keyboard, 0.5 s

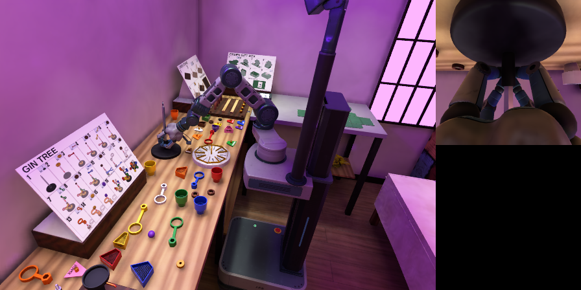R -286 745 1256, -70 70 17, -64 -51 -57, 3, tips 0 -13 155, 13 0 155, 0 9 152, -9 0 152. Base. Camera 802, 2 51 86, 100 -4 0

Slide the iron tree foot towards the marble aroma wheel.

> x2 thumb 0 -16 9 index 24 0 15 middle 0 19 12 ring -19 0 12
